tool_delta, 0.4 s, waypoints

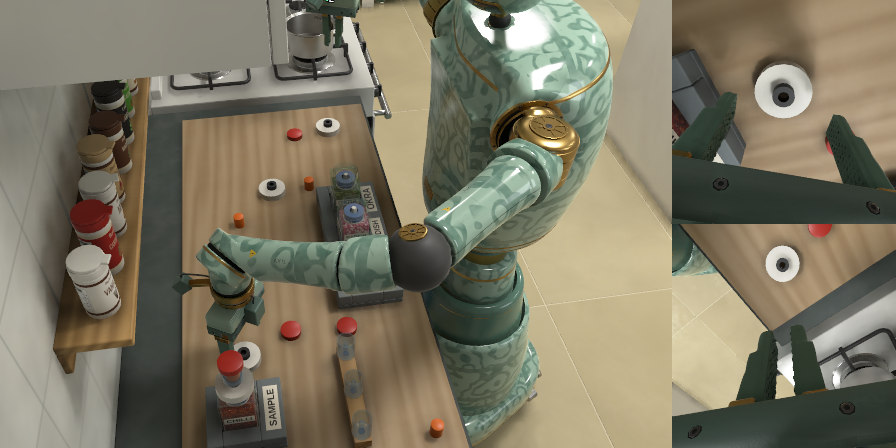R -8 795 1366, -1 100 0, -97 -1 24, 14. L -163 961 669, 1 100 0, 38 0 93, 78. Base. Camera 1037, 0 71 70, 100 0 0

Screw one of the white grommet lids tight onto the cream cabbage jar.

R500500500 L502499551500500500500 B500500500
